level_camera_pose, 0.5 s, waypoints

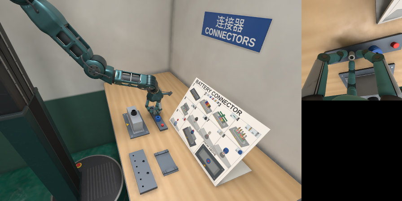R 14 594 756, 0 100 0, -42 0 -91, 27, tips 0 -22 152, 19 11 153, -18 11 153. Base. Camera 1432, -1 56 83, 100 2 0
R504649439500600500458500409027t500500500i500500500m500500500 B500500500

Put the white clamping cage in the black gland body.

R504649439500600500458500409020t500504500i496498500m504497500
